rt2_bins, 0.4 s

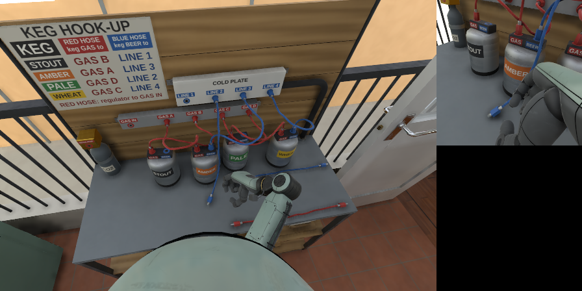R 466 -77 133, -17 47 -87, 94 34 0, 14, tips 22 33 129, 23 80 130, 8 53 89, -14 49 80. Base. Camera 106 -7 903, 63 -5 -78, -9 -100 0

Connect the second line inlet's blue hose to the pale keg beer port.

0 133 134 123 119 122 141 223 128 128 128 128 128 128 128 128 128 128 128 128 128 128 128
